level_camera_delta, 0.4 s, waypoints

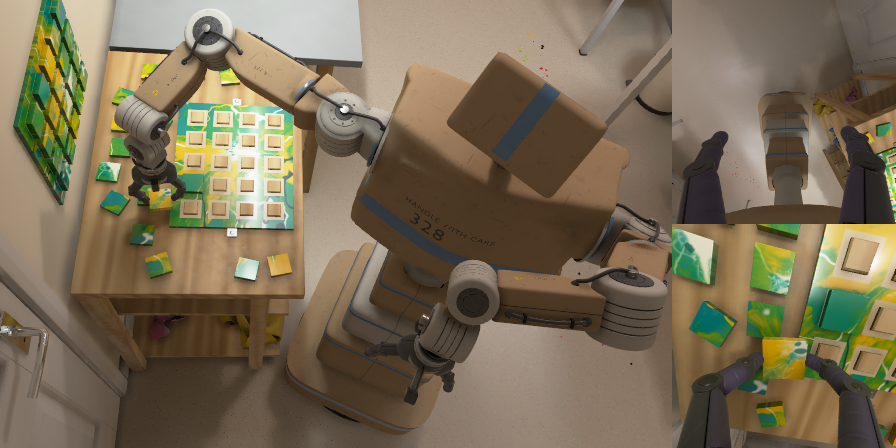R -237 1270 666, -2 100 0, 98 2 19, 45, tips 0 -31 146, 0 31 146. L 270 1033 235, 0 100 0, -92 0 38, 126, tips 0 75 146, 0 -74 147. Base. Camera 1328, 12 89 44, 99 -14 0

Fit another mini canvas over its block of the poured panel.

R586502591500510498485t500512497i500484496 L500500500500500500500 B500500500
